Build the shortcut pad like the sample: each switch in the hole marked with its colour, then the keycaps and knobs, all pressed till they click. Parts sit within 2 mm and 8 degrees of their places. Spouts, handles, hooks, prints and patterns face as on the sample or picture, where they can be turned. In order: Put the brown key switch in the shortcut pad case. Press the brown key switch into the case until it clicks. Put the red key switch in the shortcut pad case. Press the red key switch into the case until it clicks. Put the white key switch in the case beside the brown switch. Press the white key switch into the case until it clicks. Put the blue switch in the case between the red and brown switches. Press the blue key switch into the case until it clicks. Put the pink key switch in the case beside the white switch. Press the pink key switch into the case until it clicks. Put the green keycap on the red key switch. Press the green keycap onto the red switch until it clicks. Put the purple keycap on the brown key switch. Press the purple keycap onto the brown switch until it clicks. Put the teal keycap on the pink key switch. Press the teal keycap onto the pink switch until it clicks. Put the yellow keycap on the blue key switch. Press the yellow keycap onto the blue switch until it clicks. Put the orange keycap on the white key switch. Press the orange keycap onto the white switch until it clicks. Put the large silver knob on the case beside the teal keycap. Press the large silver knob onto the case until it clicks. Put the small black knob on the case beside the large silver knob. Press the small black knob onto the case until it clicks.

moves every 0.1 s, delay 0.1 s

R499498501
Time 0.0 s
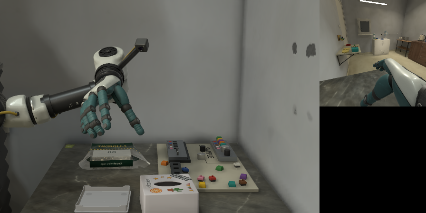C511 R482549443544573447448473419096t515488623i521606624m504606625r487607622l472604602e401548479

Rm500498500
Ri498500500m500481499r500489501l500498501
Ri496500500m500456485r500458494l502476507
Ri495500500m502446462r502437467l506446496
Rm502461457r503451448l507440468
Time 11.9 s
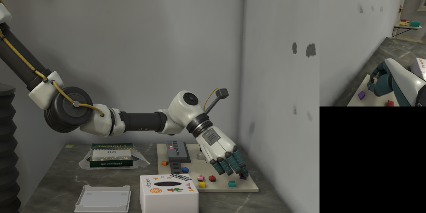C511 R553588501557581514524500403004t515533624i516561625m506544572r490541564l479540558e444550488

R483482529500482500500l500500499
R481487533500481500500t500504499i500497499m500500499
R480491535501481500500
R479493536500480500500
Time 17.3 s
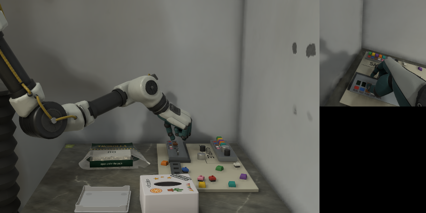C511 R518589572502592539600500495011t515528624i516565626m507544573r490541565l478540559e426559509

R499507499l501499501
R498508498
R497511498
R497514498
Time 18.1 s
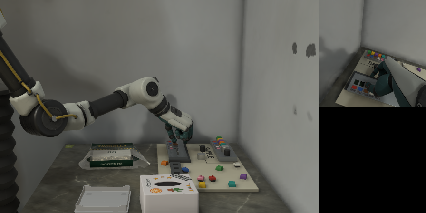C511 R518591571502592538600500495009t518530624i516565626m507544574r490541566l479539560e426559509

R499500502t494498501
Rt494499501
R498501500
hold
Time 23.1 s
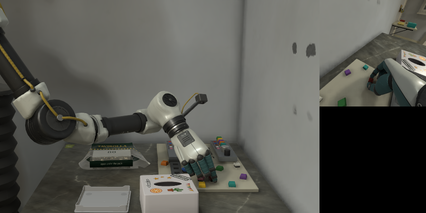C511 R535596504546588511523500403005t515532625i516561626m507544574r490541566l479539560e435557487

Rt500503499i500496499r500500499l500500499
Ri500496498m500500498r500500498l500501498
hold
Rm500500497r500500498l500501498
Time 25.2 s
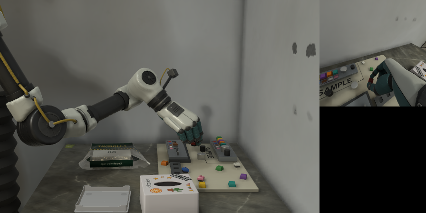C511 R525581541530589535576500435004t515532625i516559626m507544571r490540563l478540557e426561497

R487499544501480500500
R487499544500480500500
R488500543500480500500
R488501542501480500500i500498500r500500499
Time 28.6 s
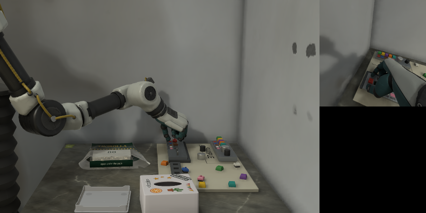C511 R514592582499588547600500502014t515526625i515567626m507544570r490540562l478540557e423559512

Rt500501500i500499500m500500504r500500504l500499503
R499496500499500500500t500504499i501496499m500500503r500500503l501499502
R500490501497500500500m500500501r500500501l501500500
R502487501496500499500i500496499m500500498r500500498
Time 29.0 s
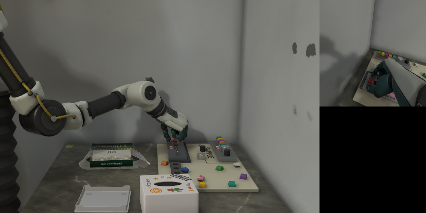C511 R514591582499589545600500501010t515529624i516564625m507544573r490540565l479539559e424559513

R505489501495500499500t500501500l500500498
R508494500495500500500i499500500m499500502r500500502l500500501
R510496500495500500500i500500501m499500501r500500501l500500501
R508501500496500500500t500499501i500503501m500500502r500500502l500500502
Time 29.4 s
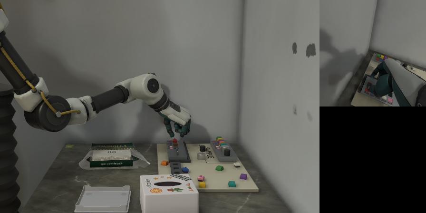C511 R517589581499592539600500502008t515530624i515563625m506543573r490540565l479539558e427556516

R503505500i500502500
R500507499
R498509498
R497512498t499500500
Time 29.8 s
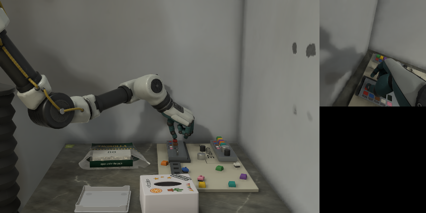C511 R519590581500593538600500502010t517529625i515565625m507544574r490540566l479539559e428555517

R497515498t498500500
Rt497500500
R498511501t495500500
R498507502t494500500
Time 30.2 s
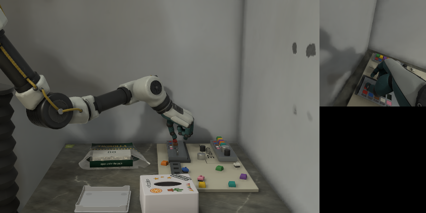C511 R518591581500592539600500502010t519529624i515565625m507544574r490540566l479539559e428555516

R499503502t493500500
R499501502t493500500
hold
hold
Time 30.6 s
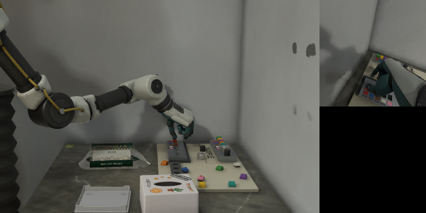C511 R519590582499593538600500502011t515528624i515565625m507544574r490540566l479539559e428555517

Rt495501500
hold
R498502499t496499500i500502500
R498498499
R498494499t496498499
R499490499t497498500
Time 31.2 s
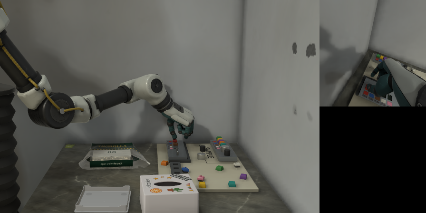C511 R518590581499593537600500501012t512528624i516566625m507544574r490540566l479539559e428555517

R501486497t502499500
R507485489501499499500t504500500
R514486479502498499500
R522489468502498500500
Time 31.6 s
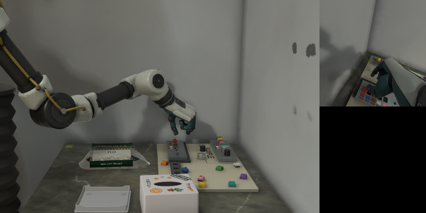C511 R522585577499592539600499503013t514527624i516566625m507544574r490540566l479539559e431555513

R528491461502497500500
R530494458502497500500
R530496458502497500500
R531498457502498500500
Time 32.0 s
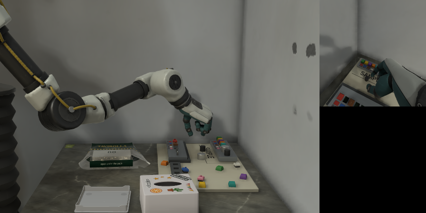C511 R534583560497591541600500507013t515527624i516566625m507544574r490540566l479539559e441552499

R531498457502498500500
R531499457503497500500
R531500458503497500500
R528503460502498500500
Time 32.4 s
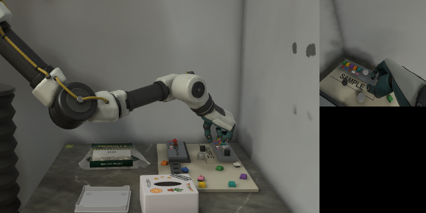C511 R547583542495589544599500511013t515527624i516566625m507544574r490540566l479539559e450545487

R525505464502498500500
R520509471
R513512480501499500500
R506511490
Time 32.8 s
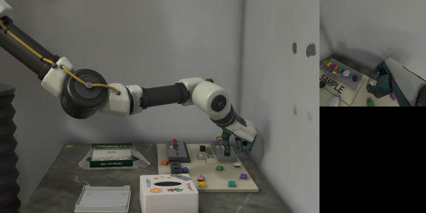C511 R556588530493588546599500513013t515527624i516566625m507544574r490540566l479539559e456538485

R502508496500499499500
hold
hold
hold
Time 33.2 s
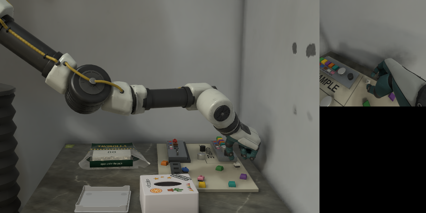C511 R557590529494588546599500514013t515527624i516566625m507544574r490540566l479539559e457537487

hold
R498502502
R498506505
R498508506
R499507506
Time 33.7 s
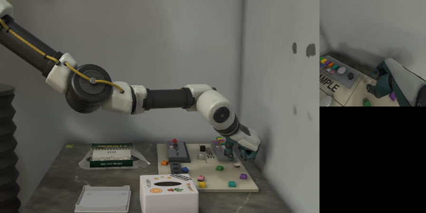C511 R557593530494588546599500514013t515527624i516566625m507544574r490540566l479539559e458536490

R498507503
R498504501
hold
hold
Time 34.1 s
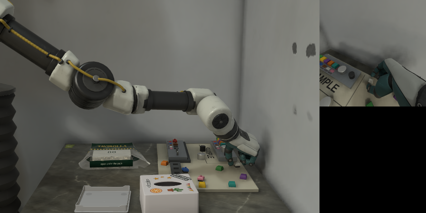C511 R557596532494588546599500514013t515527624i516566625m507544574r490540566l479539559e459535492

hold
R497498500t500504500i500496500
hold
R498498500t500504500i500496500
Rt500504500i500496500
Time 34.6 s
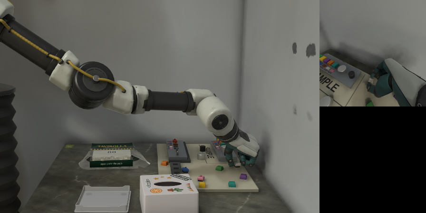C511 R557596532494588546599500514008t515530624i516563625m507544574r490540566l479539559e459535492

Rt500504500i500496500
Rt499504500i500496500
Rt500505500i501495500
Rt500503499i500498499
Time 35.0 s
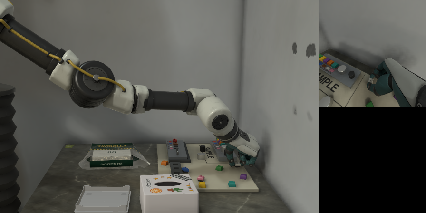C511 R557596532494588546599500514005t515531625i516560626m507544574r490540566l479539559e459535493

Rt500504499i500498499m500500498r500500498l500500499
Rl500500498
Rt500505499m500500497r500500498
Rr500501498
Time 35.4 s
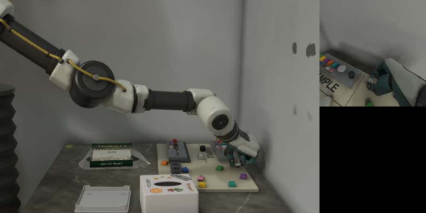C511 R557596532494588546599500514005t515531625i516559625m507544572r490540564l478539558e459535493

hold
hold
R498496500
R498491500
R494482503500501500500
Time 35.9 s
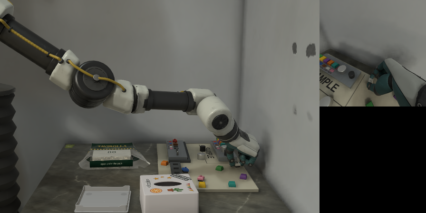C511 R557596532493588546599500514004t515532625i516560625m507544571r490541563l478539557e458535492

R488473508500502500500
R477472516500503500500
R466477525500503500500
R458485533501504500500
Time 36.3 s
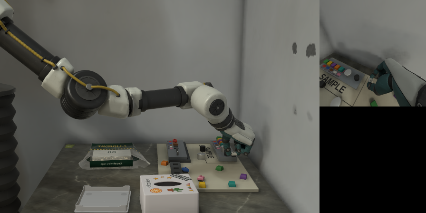C511 R552586536495589546599500511004t515532625i516560626m507544571r490541563l478539557e451544484

R455490536501505500500
R455495537500505500500
R455497537500504500500
R455500536500504500500
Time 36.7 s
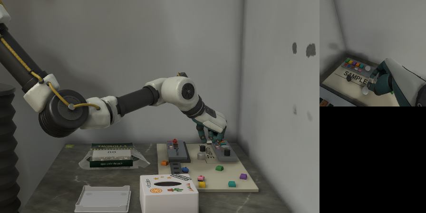C511 R534584551499589546600499504004t515532625i516560626m507544571r490541563l478539557e439554488

R457502534500504500500
R463505530501504500500
R471509523501503501500
R480511515500502501500
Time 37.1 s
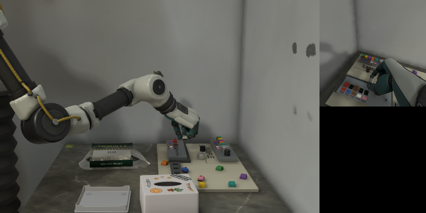C511 R518586564501588547600500498004t515532625i516560626m507544571r490541563l478539557e426561498

R490511507
R496508502
hold
hold
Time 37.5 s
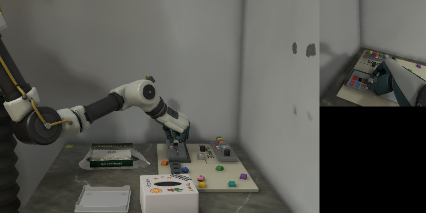C511 R514590567501588547600500497004t515532625i516560626m507544571r490541563l478539557e423562500

hold
R499500500500498499500
R499502500500496499500
R499504500
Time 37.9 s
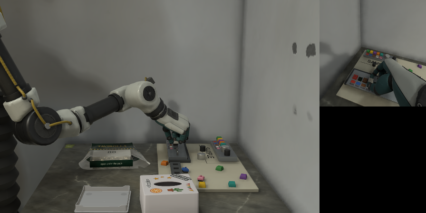C511 R514591567501588547600500499004t515532625i516560626m507544571r490541563l478539557e424562499

R500503500
R499501500
Rt500502499l500500499
Rt500501500i500499500
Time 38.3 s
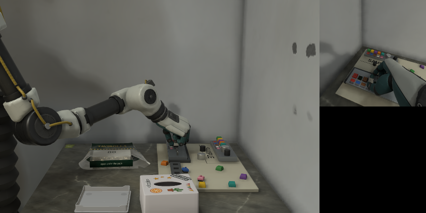C511 R514592567500588547600500500004t515533625i516560626m507544571r490541563l478539557e424562499

R499499500t500499500i500501500l500500501
Rt500497500i500503500l500500501
Rt500495500i500504500
hold
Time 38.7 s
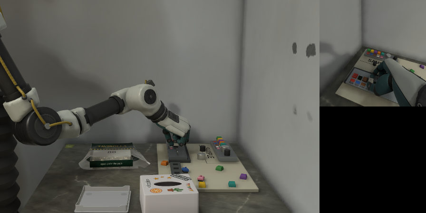C511 R514592567500588547600500500007t516531624i516563626m507544571r490541562l478539558e424562499

hold
Rt499497500
hold
hold
Rt499498501
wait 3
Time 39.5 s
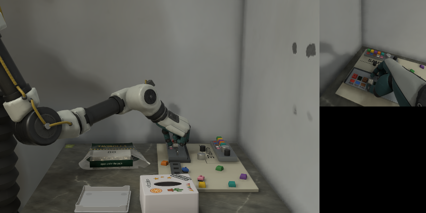C511 R514592567500588547600500500011t516527625i516564626m507544571r490541562l478539558e424562499

R499493500498500500500
R500488501497500500500
R503487502496500500500t499500500m500500501r500500501
R506492501494500500500t500502499m500500502r500500502l501500501
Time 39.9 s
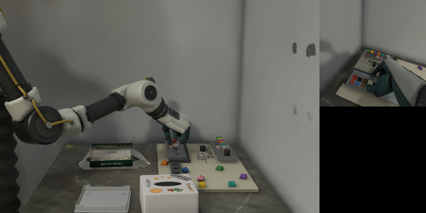C511 R515589567500590544600500500013t515526625i516564626m507544571r490541563l478539558e425561501

R508495501494500499500
R507499501495500500500m500500502r500500502l501500501
R504502501t500501500l500500501
R501506500r500499501
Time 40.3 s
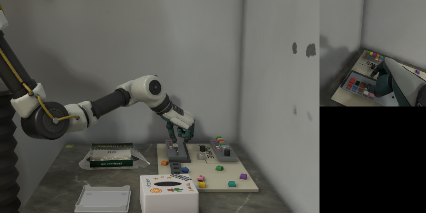C511 R518589567500593537600500500011t515528624i515565626m507544573r490541565l479539559e428559504

R499508499
R497511498
R497514498
R498515498t498500500
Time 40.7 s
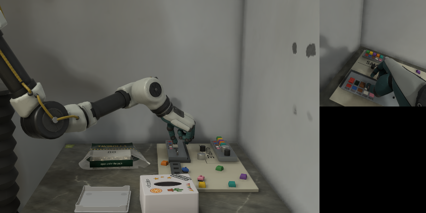C511 R518590567500592538600500500010t518529624i515565626m507544574r490540566l479539559e427559504

R499512499499500500500t496499500
R499509501
R499505502t493499501
R499501502t493499501
